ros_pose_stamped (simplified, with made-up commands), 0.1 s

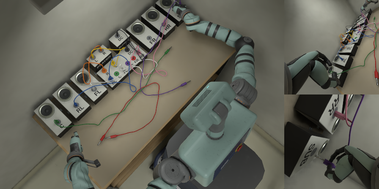R 672 -540 119, 43 -83 -36, 89 46 0, 3, tips 14 27 91, 18 47 93, 5 38 52. L 474 388 232, 23 -12 -97, -85 46 -26, 12, tips 14 -22 90, 14 -57 91, 6 -36 62. Base. Camera 132 350 1421, 23 -24 -94, -73 -68 0
right_pose: {position: {x: 0.6720, y: -0.5400, z: 0.1187}, orientation: {x: 0.428, y: 0.704, z: -0.295, w: 0.484}}
right_gripper: {position: 0.0030}
right_thumb: {thumb_x: 0.0141, thumb_y: 0.0273, thumb_z: 0.0914}
right_index: {index_x: 0.0176, index_y: 0.0473, index_z: 0.0933}
right_middle: {middle_x: 0.0054, middle_y: 0.0384, middle_z: 0.0523}
left_pose: {position: {x: 0.4743, y: 0.3880, z: 0.2321}, orientation: {x: -0.505, y: 0.853, z: -0.113, w: 0.069}}
left_gripper: {position: 0.0123}
left_thumb: {thumb_x: 0.0141, thumb_y: -0.0218, thumb_z: 0.0901}
left_index: {index_x: 0.0144, index_y: -0.0571, index_z: 0.0912}
left_middle: {middle_x: 0.0056, middle_y: -0.0362, middle_z: 0.0621}
base: {forward: 0.0000, left: 0.0000, turn_left: 0.000}

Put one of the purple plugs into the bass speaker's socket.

right_pose: {position: {x: 0.6741, y: -0.5380, z: 0.1169}, orientation: {x: 0.430, y: 0.682, z: -0.292, w: 0.514}}
right_gripper: {position: 0.0000}
right_thumb: {thumb_x: 0.0157, thumb_y: 0.0401, thumb_z: 0.0849}
right_index: {index_x: 0.0174, index_y: 0.0348, index_z: 0.0856}
right_middle: {middle_x: 0.0054, middle_y: 0.0388, middle_z: 0.0522}
left_pose: {position: {x: 0.4742, y: 0.3881, z: 0.2321}, orientation: {x: -0.505, y: 0.853, z: -0.113, w: 0.068}}
left_gripper: {position: 0.0121}
left_thumb: {thumb_x: 0.0141, thumb_y: -0.0217, thumb_z: 0.0901}
left_middle: {middle_x: 0.0056, middle_y: -0.0362, middle_z: 0.0622}
base: {forward: -0.0001, left: 0.0000, turn_left: 0.000}
